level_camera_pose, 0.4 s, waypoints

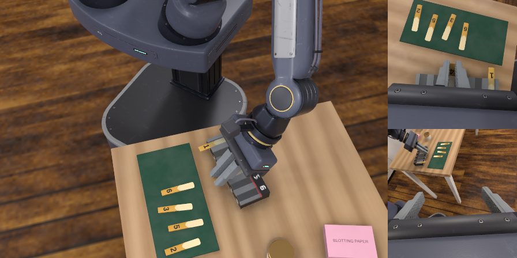R -397 508 650, 48 63 -61, -84 14 -52, 110. L 15 744 382, -54 81 -23, -39 0 92, 11. Camera 781, -4 83 55, 100 5 0
R401627413548563439416514448110 L504686346446581477461500592011

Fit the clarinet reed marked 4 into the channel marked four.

R401627413548563439416513448110 L504686346446581477461500592022
